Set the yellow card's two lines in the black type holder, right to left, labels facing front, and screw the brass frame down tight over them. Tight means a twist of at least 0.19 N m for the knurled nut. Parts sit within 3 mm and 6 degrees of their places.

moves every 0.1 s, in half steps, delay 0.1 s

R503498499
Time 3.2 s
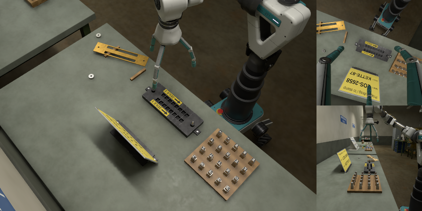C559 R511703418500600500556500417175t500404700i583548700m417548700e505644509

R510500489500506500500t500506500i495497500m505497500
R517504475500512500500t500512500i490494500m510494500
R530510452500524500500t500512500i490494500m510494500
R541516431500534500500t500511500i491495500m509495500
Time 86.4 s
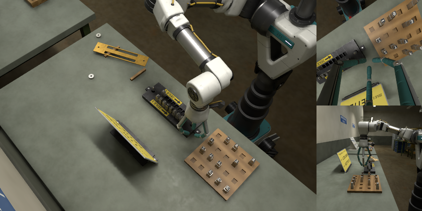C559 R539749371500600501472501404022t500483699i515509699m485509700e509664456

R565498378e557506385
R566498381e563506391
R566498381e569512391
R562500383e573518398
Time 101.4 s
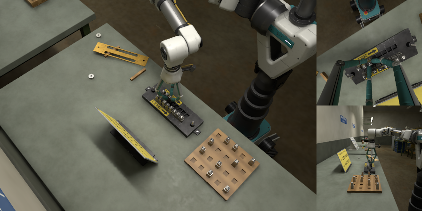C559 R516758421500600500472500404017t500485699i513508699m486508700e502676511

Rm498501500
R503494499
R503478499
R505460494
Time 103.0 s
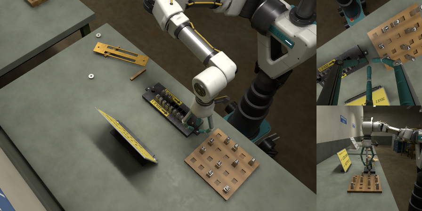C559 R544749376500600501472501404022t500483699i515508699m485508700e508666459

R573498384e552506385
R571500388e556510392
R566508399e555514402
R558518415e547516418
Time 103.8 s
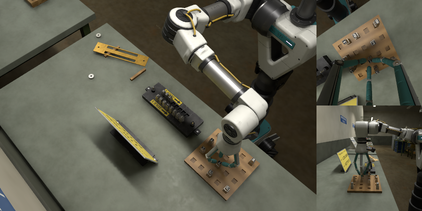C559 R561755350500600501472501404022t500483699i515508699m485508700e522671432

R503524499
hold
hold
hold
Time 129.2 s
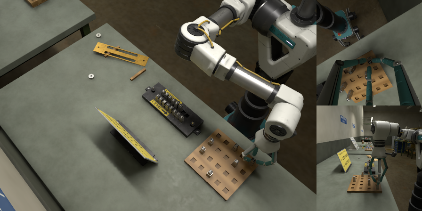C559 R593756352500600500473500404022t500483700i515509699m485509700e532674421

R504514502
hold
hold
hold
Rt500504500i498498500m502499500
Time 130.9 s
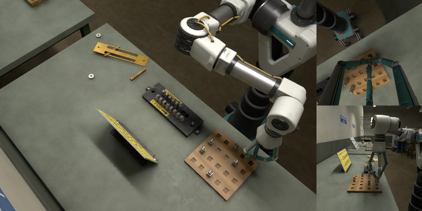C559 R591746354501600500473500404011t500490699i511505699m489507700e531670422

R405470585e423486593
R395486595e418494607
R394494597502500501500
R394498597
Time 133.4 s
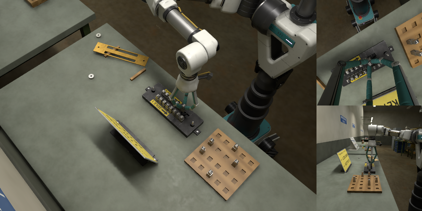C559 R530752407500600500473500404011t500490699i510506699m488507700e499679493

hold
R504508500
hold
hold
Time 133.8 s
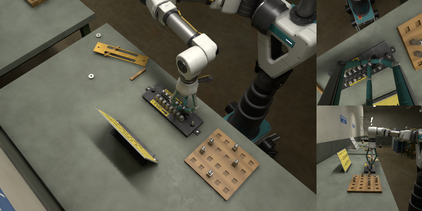C559 R530756407500600500473500404011t500490699i510506699m488507700e499681493

R503498499
hold
hold
R503506499
R503512499
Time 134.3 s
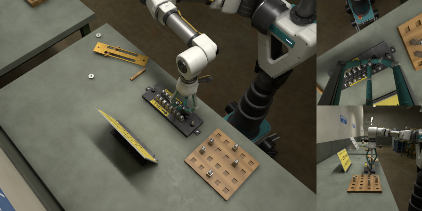C559 R530756407500600500473500404011t500490699i510507699m488507700e499681493

R503512499
hold
hold
Rt500505499m510495496
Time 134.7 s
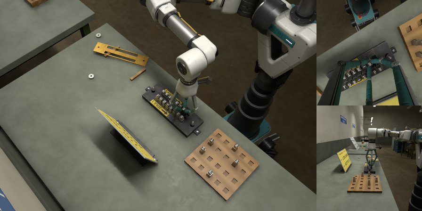C559 R530758407500600500473500404011t500490699i510507699m488507700e499682493

hold
R503498499
Rt500503499i496498498m505497498
Rt500500499i499500500m500499500
Rt500499500i501501500m499500500
Rt500498500i501501500m499501500
Rt500498500i502501500m498501500
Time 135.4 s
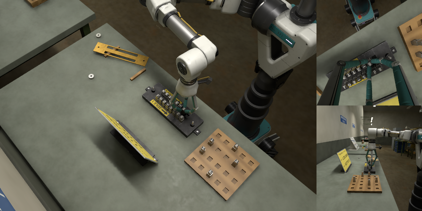C559 R530758407500600500473500404014t500488699i511507699m487507700e499682493

Rt500497500i503502500m498501500
Rt500497500m497502500
hold
hold
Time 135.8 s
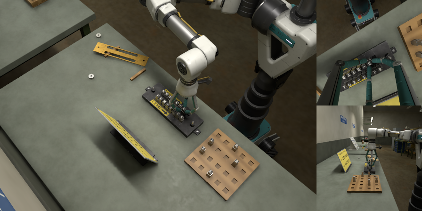C559 R530758407500600500473500404020t500485700i514509699m485509700e499682493

hold
R503488499
R503468499e502482505
R515452483e503466490
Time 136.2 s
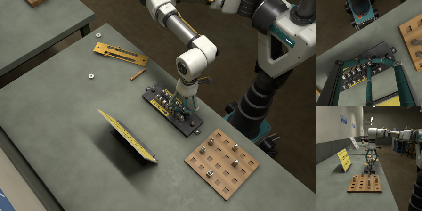C559 R530758407500600500473500404022t500484700i514509699m484509700e499682493

R535446457t500499500e505464453
R560456425m501499500e508472412
R576474401e514482382
R584488390e521484372
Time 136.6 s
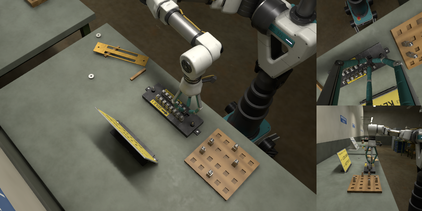C559 R534750402500600500473500404023t500483700i514509699m484510700e500677486

R587496387
R582502393
R576510404
R558522424
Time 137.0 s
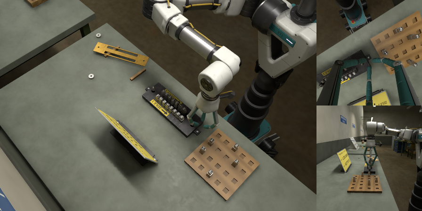C559 R549749382500600501473501404022t500483700i514509699m484509700e506674459

R541534449
R522542473
R512542490
R504532496
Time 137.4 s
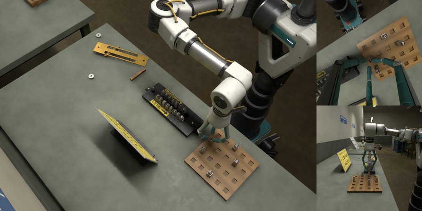C559 R556755373500600501473501404022t500483700i514509699m484509700e509678451

R504518500
hold
hold
hold
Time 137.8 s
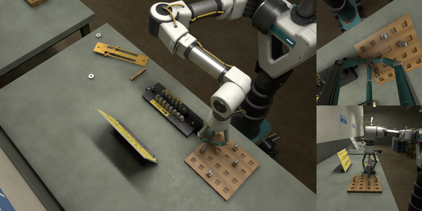C559 R556758373500600500473500404022t500483700i514509699m484509700e508680451

Rt500503500i498498500m503499500
Rt500505500i496497500m504498500
Rt500505500m504497500
Rt500505500i496497500m504497500
Rt500505500i500500499m501500500
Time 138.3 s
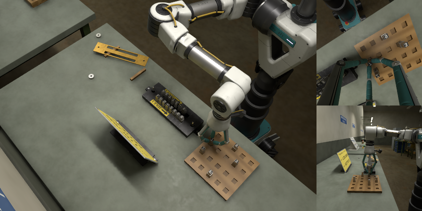C559 R556758373500600500473500404014t500488700i512507700m487507700e508680451

Rt500504498i495497498m505497498
Rt500506497i490495496m510494496
hold
R503496499
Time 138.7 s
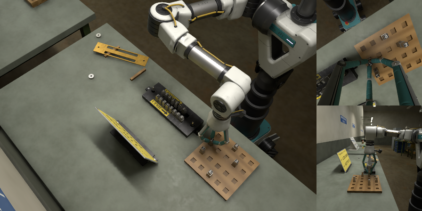C559 R556758373500600500473500404012t500489699i511506699m488507700e508680451

R503480499
R503460499
R502430501
R496410507e500450518
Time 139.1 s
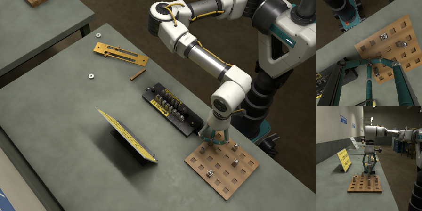C559 R556756373500600500473500404012t500490699i511506699m488507700e508679451

R478412531e489452546
R459430560e476466575
R441458587e466482604
R431478600
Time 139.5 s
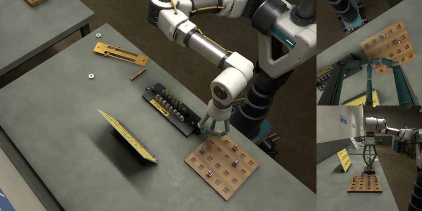C559 R553743377500600500473500404012t500490699i511506699m488507700e507671457

R429492603i490497497
R432502600
R439512588
R450520574
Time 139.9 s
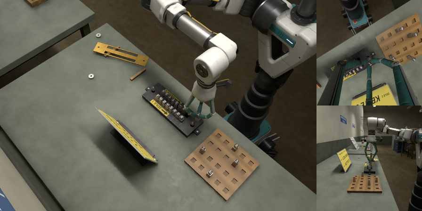C559 R541740393500600499473500404012t500490699i511507699m488507700e502671476

R467532548
R483540525
R496542509
R502536501
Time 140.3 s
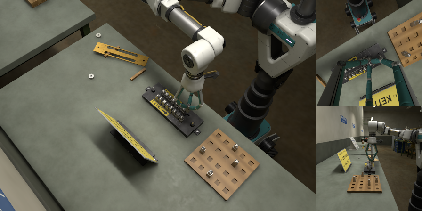C559 R534746403501600500473500404012t500490699i511507699m488507700e500677488

R504524500
hold
hold
hold
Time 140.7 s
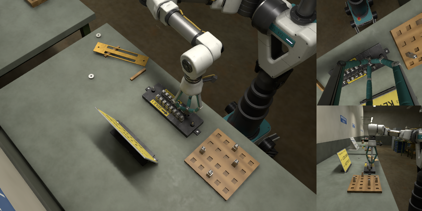C559 R534750404500600500473500404012t500490699i511507699m488507700e499679488

R503496499
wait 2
R503496499500512500500
R503496499500524500500
hold
R503498499500514500500
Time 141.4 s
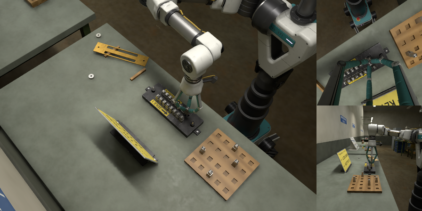C559 R534750404500600500468500405012t500490699i511507699m488507700e499678488

hold
Ri491497497m510495496
hold
hold
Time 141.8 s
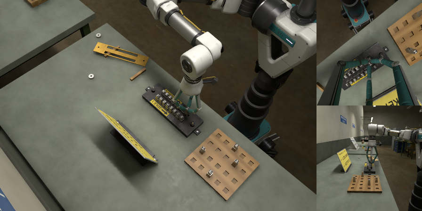C559 R534750403501600500462500407012t500490699i511507699m488507700e499678488

R504508500e499500506
R504518500
R504526500
R504526500
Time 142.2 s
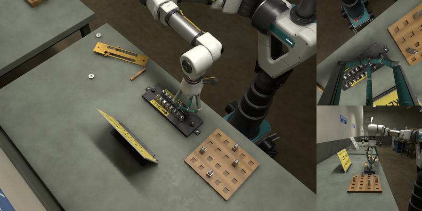C559 R534752404501600500462500407012t500490699i511507699m488507700e499679488

R503518499
hold
R503502499
hold
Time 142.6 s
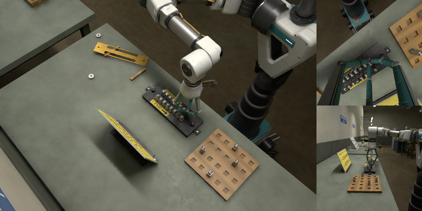C559 R534755403501600500462500407012t500490699i511507699m488507700e499680488

hold
hold
R503506499
R503512499
R503512499
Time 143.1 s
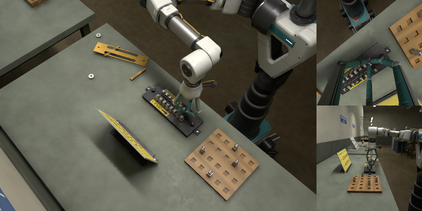C559 R534757403501600500462500407012t500490699i511507699m488507700e499681488

hold
hold
hold
R503500499t500503499i492498498m508496497
Rt500501500i497499499m503499499
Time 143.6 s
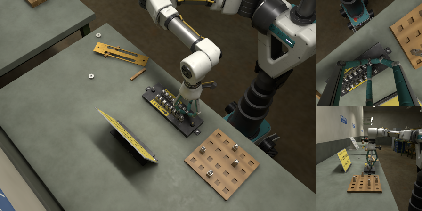C559 R534758403501600500462500407012t500490699i511507699m488507700e499682488

Rt500499500i501500500m499500500
Rt500499500i501501500m499501500
Rt500498500i502501500m499501500
Rt500498500i502502500m498501500
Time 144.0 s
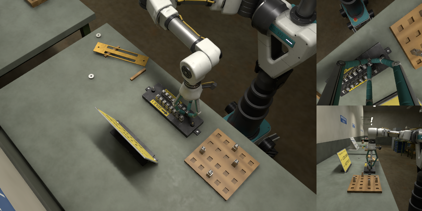C559 R534758403501600500462500407015t500488699i512507699m487508700e499682488

Rt500497500m498501500
hold
hold
hold
